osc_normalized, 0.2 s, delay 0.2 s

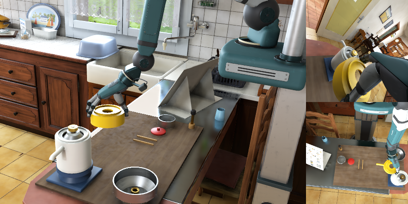R 499 252 243, 8 -4 -100, 83 56 4, 96, tips 15 -19 119, 21 114 120, 5 113 123. Camera -49 1162 750, 35 -85 -39, -91 -40 6

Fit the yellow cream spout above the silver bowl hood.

[0.128, 0.159, 0.045, -0.005, -0.002, 0.029, -1.00, 0.000, 0.000, 0.000, 0.000, 0.000, 0.000, 0.000, 0.000, 0.000]
